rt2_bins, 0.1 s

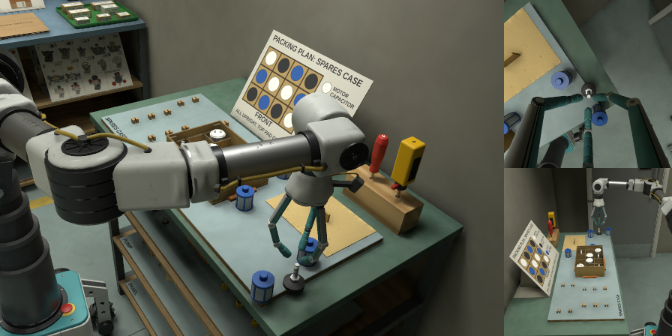R 523 -565 105, 0 1 -100, -81 -58 0, 24, tips 0 -18 199, 16 9 200, -16 10 200. Base. Camera 111 -1102 764, 39 72 -57, 90 -44 7

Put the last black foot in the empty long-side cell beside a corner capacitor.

0 128 128 128 128 128 128 219 128 128 128 128 128 128 128 128 128 128 128 128
